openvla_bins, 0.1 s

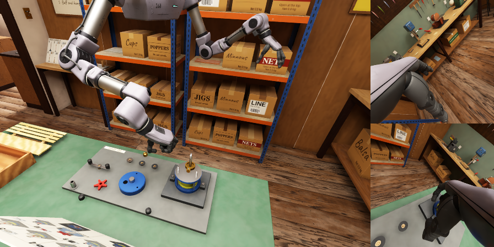R -87 110 721, -4 84 55, 97 -10 22, 28, tips 15 16 110, 23 75 110, 5 43 74, -11 40 66, -27 38 59. L 462 -331 1015, -4 84 54, -83 -33 45, 96, tips 15 12 123, 26 -105 124, 5 -106 125, -16 -106 122, -40 -102 103. Base. Camera 612, 4 -84 -55

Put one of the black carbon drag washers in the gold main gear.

121 134 135 128 128 128 60 128 128 128 128 127 128 128 128 128 128 128 128 128 128 128 128 128 128 128 128 128 255 128 128 128 128 128 128 128 128 128 128 128 128 128 128 128 128 128 128
